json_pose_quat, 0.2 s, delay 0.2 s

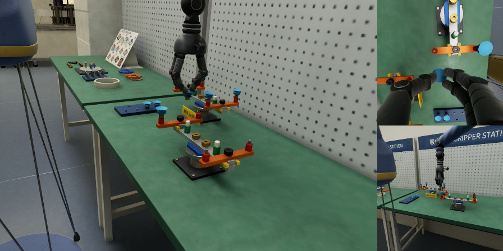R 617 -221 205, 1 0 -100, -99 10 -1, 11, tips 0 -18 176, 15 17 178, -15 15 178. Base. Camera 152 -1046 446, 46 80 -38, 88 -48 6
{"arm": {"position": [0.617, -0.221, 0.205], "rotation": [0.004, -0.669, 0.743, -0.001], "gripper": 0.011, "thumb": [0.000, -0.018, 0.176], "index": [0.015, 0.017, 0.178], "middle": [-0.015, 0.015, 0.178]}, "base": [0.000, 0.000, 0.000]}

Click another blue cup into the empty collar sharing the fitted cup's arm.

{"arm": {"position": [0.630, -0.278, 0.221], "rotation": [0.003, -0.717, 0.697, -0.004], "gripper": 0.000, "thumb": [0.000, -0.010, 0.173], "index": [0.015, 0.012, 0.176], "middle": [-0.015, 0.010, 0.176]}}
